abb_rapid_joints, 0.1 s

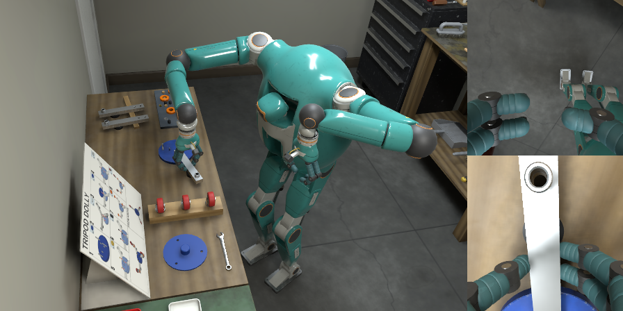R joints 82 47 -73 98 -96 84 -104, 456 -108 29, -1 1 -100, 99 -14 -1, 22, tips 0 -21 145, 12 19 146, -12 19 146. L joints 87 98 -59 131 -67 92 -34, 309 304 212, 0 0 -100, 0 -100 0, 26, tips 0 23 129, 12 -21 131, -12 -21 131. Torso joints 481. Base. Camera 1143 955 1187, -49 -57 -66, -79 61 5
T_ROB_R: MoveAbsJ [81.7,46.6,-72.9,98.4,-96.2,84.3,-103.8], vmax, fine, tool0;
T_ROB_R: g_MoveTo 22.4;
T_ROB_R: Set_thumb [0.0,-20.5,144.8];
T_ROB_R: Set_index [11.5,19.0,146.2];
T_ROB_R: Set_middle [-11.5,19.0,146.1];
T_ROB_L: MoveAbsJ [87.3,98.3,-59.2,131.5,-67.5,92.2,-34.2], vmax, fine, tool0;
T_ROB_L: g_MoveTo 26.1;
T_ROB_L: Set_thumb [0.0,22.5,129.4];
T_ROB_L: Set_index [11.5,-20.7,130.6];
T_ROB_L: Set_middle [-11.5,-20.7,130.6];
Set_torso [481.3];
Set_base [0.0,0.0,0.0];

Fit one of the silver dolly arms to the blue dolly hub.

T_ROB_R: MoveAbsJ [81.6,46.5,-73.0,98.2,-96.4,84.2,-103.8], vmax, fine, tool0;
T_ROB_R: g_MoveTo 8.6;
T_ROB_R: Set_thumb [0.0,-18.0,143.8];
T_ROB_R: Set_index [11.5,17.1,145.3];
T_ROB_R: Set_middle [-11.5,17.0,145.2];
T_ROB_L: g_MoveTo 25.9;
T_ROB_L: Set_thumb [0.0,23.1,129.0];
T_ROB_L: Set_index [11.5,-20.5,130.1];
T_ROB_L: Set_middle [-11.5,-20.5,130.1];
Set_base [-0.2,-0.1,0.0];
